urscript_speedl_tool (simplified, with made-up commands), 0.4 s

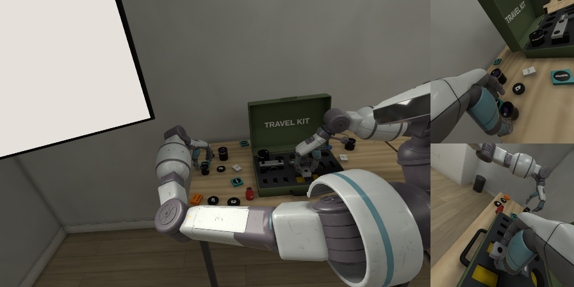R 319 698 865, 0 100 0, -100 0 6, 18, tips 21 30 153, 23 83 155, 9 55 79. L -165 723 1044, 0 100 0, -62 1 -78, 71, tips 21 -12 153, 34 -104 155, 9 -104 154. Base. Camera 1601, -7 51 86, 99 14 0

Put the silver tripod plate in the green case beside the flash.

right: speedl(in_tool([0.011, 0.044, 0.035, 0.00, 0.01, -0.04]), a=5)
right: rq_move(248)
right: set_thumb([0.000, 0.000, 0.000])
right: set_index([0.000, 0.000, 0.000])
right: set_middle([0.000, 0.000, 0.000])
left: speedl(in_tool([0.000, 0.000, 0.000, 0.00, 0.00, 0.00]), a=5)
left: rq_move(102)
left: set_thumb([0.000, 0.000, 0.000])
left: set_index([0.000, 0.000, 0.000])
left: set_middle([0.000, 0.000, 0.000])
set_base([0.000, 0.000, 0.000])
